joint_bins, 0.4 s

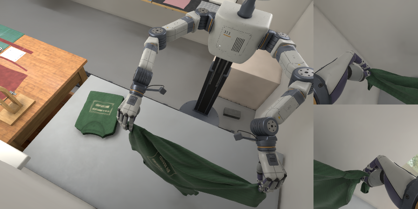R joints 92 27 -81 46 65 -34 21, 872 -244 550, 49 6 -87, 86 10 49, 1, tips 13 36 125, 21 52 126, 2 53 127, -13 48 122, -27 49 109. L joints 104 23 -111 49 46 -56 77, 854 309 551, 43 25 -87, -75 -43 -50, 0, tips 16 -37 125, 21 -52 126, 9 -51 126, -13 -47 122, -28 -49 109. Torso joints 904. Base. Camera 1159 -1 1299, -50 -22 -84, -45 89 4

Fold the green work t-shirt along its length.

119 148 123 167 103 126 162 0 128 128 128 128 128 128 128 128 128 128 128 128 128 128 128 127 144 123 164 117 117 149 0 128 128 128 128 128 128 128 128 128 128 128 128 128 128 128 125 128 128 128
